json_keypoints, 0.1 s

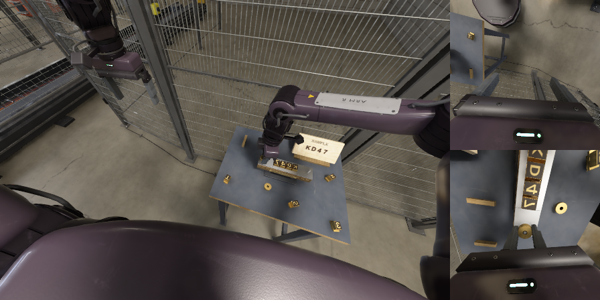R 485 -83 83, 0 0 -100, -100 -9 0, 27. L 462 356 336, 0 0 -100, 0 100 0, 110. Base. Camera 127 15 622, 56 11 -82, 19 -98 0
{"right": {"points": [485.5, -83.7, 202.7, 508.7, -81.2, 82.7, 461.8, -85.7, 82.8]}, "left": {"points": [461.8, 355.8, 456.4, 461.6, 420.6, 336.3, 461.6, 290.6, 336.5]}, "base": [0.0, 0.0, 0.000]}

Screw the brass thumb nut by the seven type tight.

{"right": {"points": [486.0, -83.6, 203.1, 495.7, -82.7, 83.1, 475.7, -84.2, 83.1]}, "left": {"points": [461.4, 356.0, 456.4, 461.3, 420.9, 336.3, 461.2, 290.9, 336.4]}}
